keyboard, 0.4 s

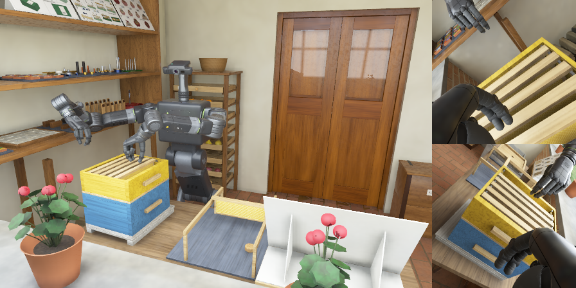R -661 425 1496, 0 100 0, 91 0 -42, 27, tips 15 25 124, 24 68 126, 6 68 126, -10 40 66, -21 39 60. L -355 450 1316, -5 100 3, 92 6 -39, 27, tips 15 -26 124, 23 -68 126, 6 -68 125, -10 -41 66, -22 -40 59. Base. Camera 785, 0 27 96, 100 -1 0

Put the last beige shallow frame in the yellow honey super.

L> d56 s5 q11
